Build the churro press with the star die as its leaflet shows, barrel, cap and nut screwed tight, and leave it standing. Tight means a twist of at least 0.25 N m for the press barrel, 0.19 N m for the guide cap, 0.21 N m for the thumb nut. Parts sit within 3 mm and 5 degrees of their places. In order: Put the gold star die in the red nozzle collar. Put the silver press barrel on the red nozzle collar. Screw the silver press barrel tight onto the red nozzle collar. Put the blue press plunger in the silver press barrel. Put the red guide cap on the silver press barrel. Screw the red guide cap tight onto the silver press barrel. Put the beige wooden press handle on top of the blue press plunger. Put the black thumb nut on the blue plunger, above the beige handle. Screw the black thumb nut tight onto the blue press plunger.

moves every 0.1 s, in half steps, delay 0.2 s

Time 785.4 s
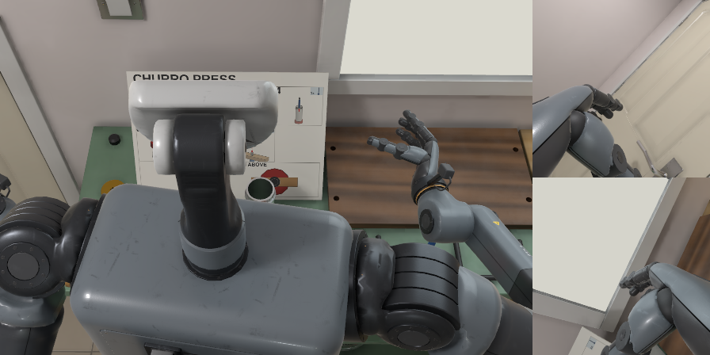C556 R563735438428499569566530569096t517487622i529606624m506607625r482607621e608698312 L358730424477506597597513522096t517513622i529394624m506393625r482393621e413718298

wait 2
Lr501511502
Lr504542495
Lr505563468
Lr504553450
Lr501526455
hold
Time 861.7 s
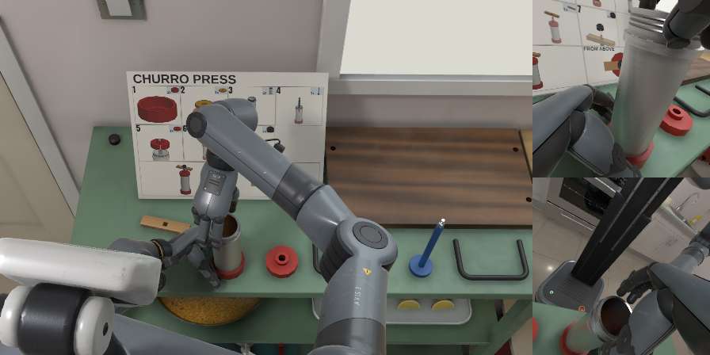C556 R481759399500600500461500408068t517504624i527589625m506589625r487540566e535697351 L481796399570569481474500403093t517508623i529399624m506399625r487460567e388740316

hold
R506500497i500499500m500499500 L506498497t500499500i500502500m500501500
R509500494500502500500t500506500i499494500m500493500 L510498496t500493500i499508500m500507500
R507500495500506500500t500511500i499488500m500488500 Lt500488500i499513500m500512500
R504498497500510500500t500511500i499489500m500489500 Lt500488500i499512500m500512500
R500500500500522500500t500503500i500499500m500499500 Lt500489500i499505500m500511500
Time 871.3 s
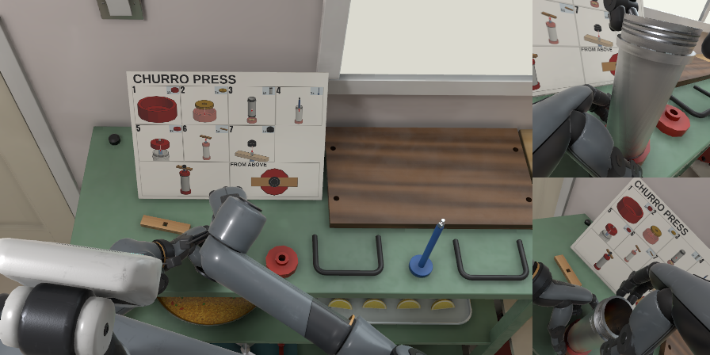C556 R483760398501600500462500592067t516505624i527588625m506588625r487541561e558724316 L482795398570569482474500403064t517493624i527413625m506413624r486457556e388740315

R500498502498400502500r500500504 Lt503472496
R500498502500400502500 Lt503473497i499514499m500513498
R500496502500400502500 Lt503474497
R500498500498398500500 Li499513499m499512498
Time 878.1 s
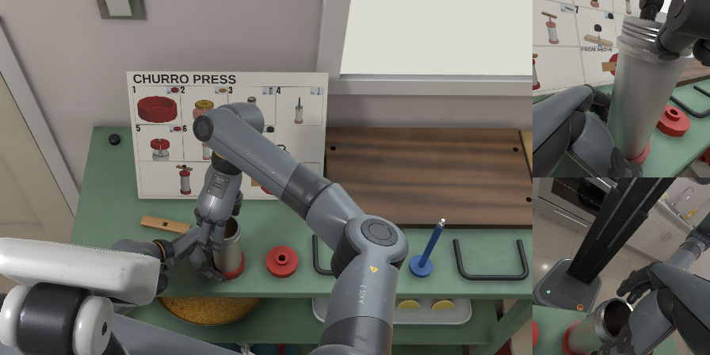C556 R483760398500600500460500408068t517504624i527589625m506589625r487540566e538695352 L482795398570569481474500403064t517493624i527413625m506412624r486457556e388741315

R500500500
hold
Rt500502500i500497500m500497500
Rt500507500i499492500m500492500
R500500500500502500500t500511500i499488500m500488500 Lt502474497i500513499m499512498
R500500500500506500500t500511500i500495500m500495500
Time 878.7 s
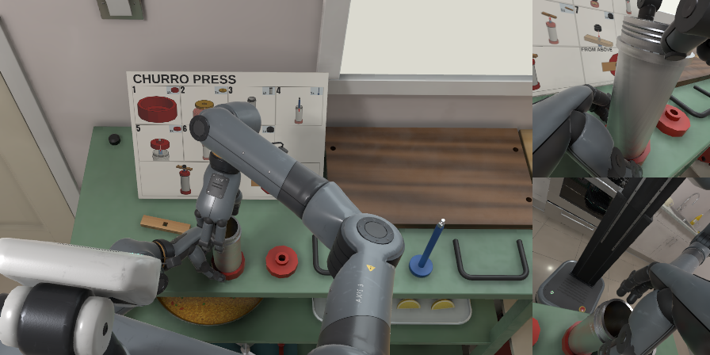C556 R483760398500600500461500408066t517505624i527587625m506587625r487540566e538695352 L482795398570569481474500403064t517493624i527413625m506412624r486457556e388741315

R500500500500510500500t500498500i500495500m500495500
R500500502500522500500t500502500i500499500m500498500
R500500502500540500500t501511499i500494500m500494499r500500498e532504487
R502502500500566500500t502521497i499492499m500492498r500500497 Lt502476498i500512500m499512499
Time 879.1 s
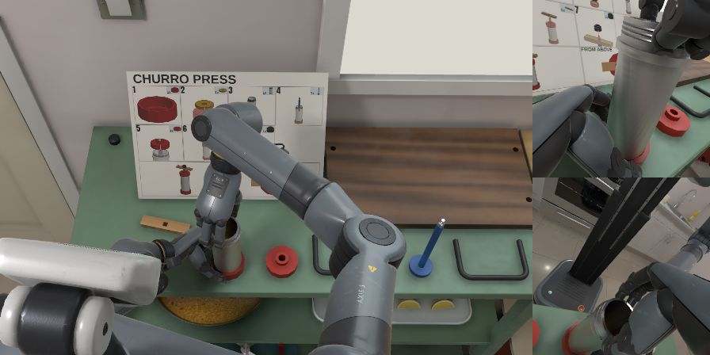C556 R483760398500600500456500410054t517510624i527580625m506580625r487540566e540696351 L482795398570569481474500403064t516493624i527413624m506412624r486457556e388741315

R502502500500588500500t502521497i499491498m500490497
R502502502500598500500t502522496i499488498m500487497r500500497
R502502502500600500500t502521497i499487498r500500497e579514440
R502502502502602500500 Lt503473497i500514500m499513498
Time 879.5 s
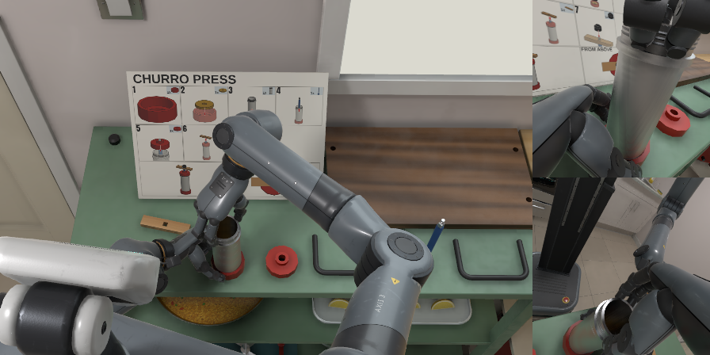C556 R483760398500600500416500446050t517513624i526579624m506579624r487540563e554699343 L482795398570569481474500403064t516493624i527413624m506412625r486457556e388740316

R502502502502602500500r500500497 Lt503470496i499516499m499515498
R502502500502600500500 Lt503467495i499517499m499517497
R502502500502600500500 Li499517499m499517497
R502504500502600502500t502522497r500501498e507558442 Li499517499m499516497
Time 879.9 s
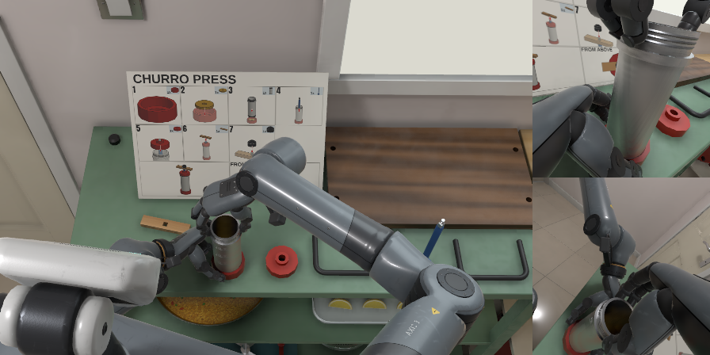C556 R483760398501600500402501519050t517512624i526579624m506579624r487540560e567702330 L482795398570569481474500403064t517493624i527413625m506412625r486457556e388740316

R502504500502600500500 Lt503469495i499516499m499516497
R502504500502600498500 Lt503470496i499516499m499515498
R502504500502602500500r500501499 Lt503471496i499515499m499515498
R502504500502602500500 Lt503472496i500514499m499514498
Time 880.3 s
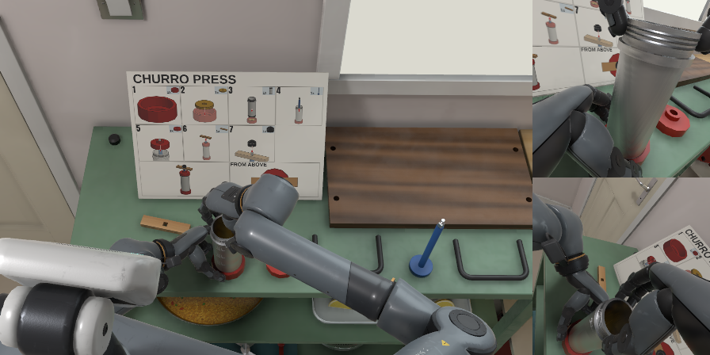C556 R483760398500600500441500580050t517512624i526579624m506579624r487541558e565715320 L482795398570569481474500403064t517492624i527413625m506412625r486457556e388740315

R502504500500602498500 Lt503473497i500514499m499513498
R500504500499602496500e409546515 Lt503474497i500513499m499513498
R500504500499598496500 Lt503475497i500513499m499513498
R502504498500578498500 Li500513500
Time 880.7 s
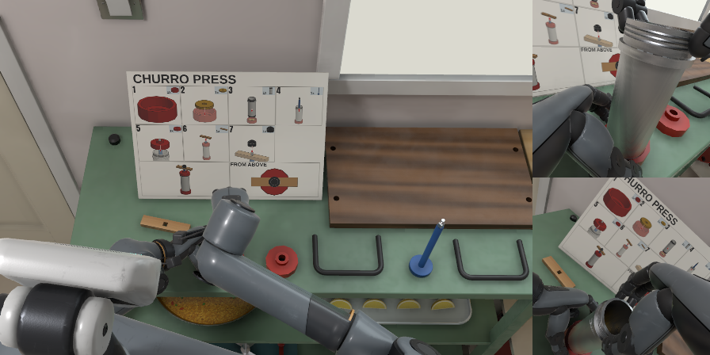C556 R483760398499600500512500599050t517512624i526579624m506579624r487542557e548728319 L482795398570569482474501403064t517493624i527413624m506412625r486457556e389740315

R502502498500554498500 Lt502476498i500512500m499512499
R502502498499530496500 Li500512500m499511499
Li500512500m499512499
Lt503474497i500513500m499513498
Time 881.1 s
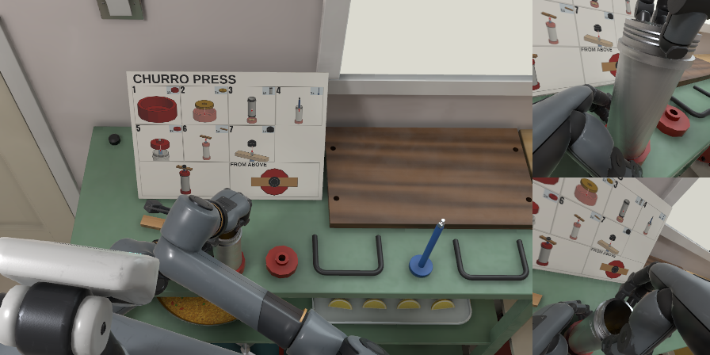C556 R483760398499600500560501580050t517512624i526578624m506578624r487542557e535732321 L482795398570569482474501403064t517493624i527413624m506412625r486457556e389740315

Lt503467495i499516499m499516497
Rt501517498i499491499m500491498 Lt503465494i499518499m499517497
R502502500t500506500i500497500m500497500 Li499518499m499517497
R502502500500496500500t500499500i500501500m500501500 Li499518499m499517497
R502502500500478500500t500499500i500501500m500501500
R502502500500458500500t500498500i500502500m500502500e548488494 Lt504468495i499516499m499515497
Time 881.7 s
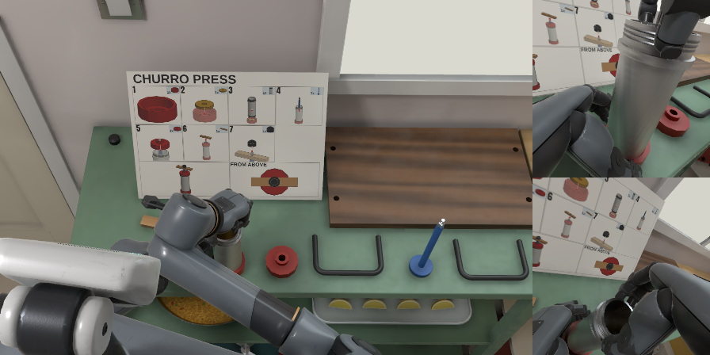C556 R483760398500600500561500579051t517511624i526579625m506579625r487542557e535732321 L482795398570569482474501403064t516493624i527413625m506412625r486457556e388740315

R502502500500432500500t500498500i500502500m500503500 Lt503471496i500515499m499514498
R500500502500410500500t499495500i501506500m500507500r500499501 Lt503473496i500514499m499513498
R500500502500400500500t499494500i501508500m500508500r500499505e591458487 Lt503474497i500513499m499513498
R498498500500400502500t500496500 Lt503475497i500513499m499512498
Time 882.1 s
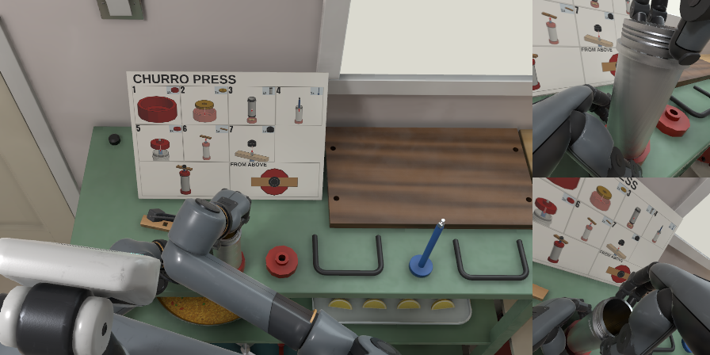C556 R483761398500600500526500596057t517509624i527582625m506582625r487542557e549728318 L482795398570569482474501403064t517493624i527413625m506412625r486457556e388740315

R498498500498400502500i500503500r500499506 Lt503476498i500512500m499512499
R498498500498400502500r500499505 Li500512500m499511499
R500498502500398502500 Lt503477498i500511500m499511499
R500498502500400502500r500500503 Lt503476498i500512500m499512499
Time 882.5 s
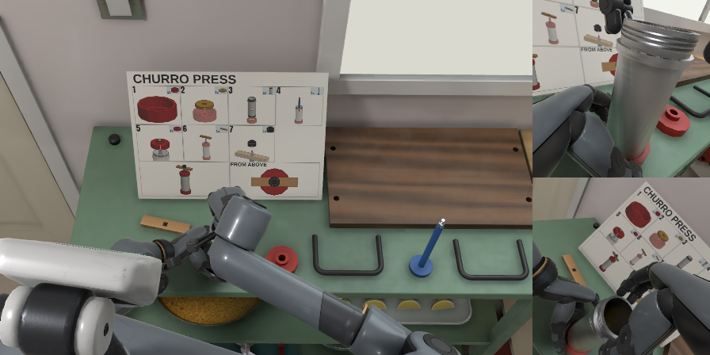C556 R483761398501600500454501589068t517504624i527589625m506589625r487541563e565716320 L482795398570569482474501403064t517493624i527413624m506412625r486457556e388741315

R500498502498400502500 Lt503470496i500515500m499514498
R500496502498400502500 Lt503467495i499517499m499516497
R498496502498400502500 Lt503465494i499517499m499517497
R496494501498398502500 Lt504465494i499518499m499517497
